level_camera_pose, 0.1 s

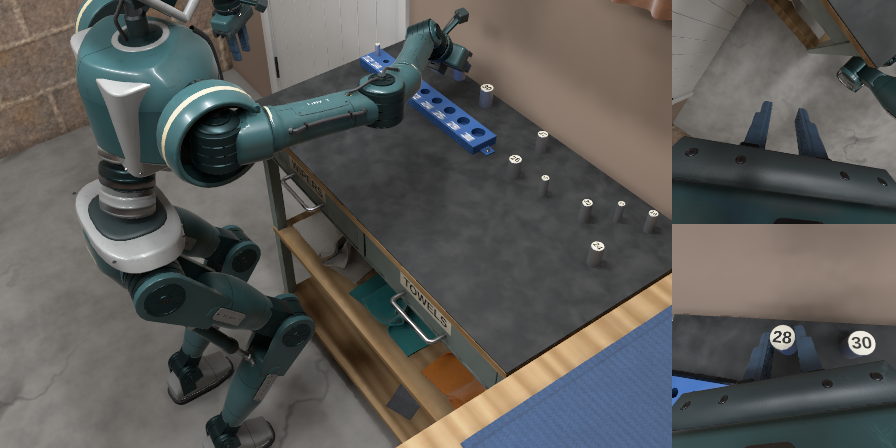R 230 1015 1524, 46 71 53, 75 0 -66, 27. L -295 1019 1636, 8 100 5, -45 8 -89, 30. Base. Camera 1884, -4 71 71, 100 6 0
R558754631546571553575500434027 L426755659508600505455508411030 B500500500

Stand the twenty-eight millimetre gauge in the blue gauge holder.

R553750624548571552573500432000
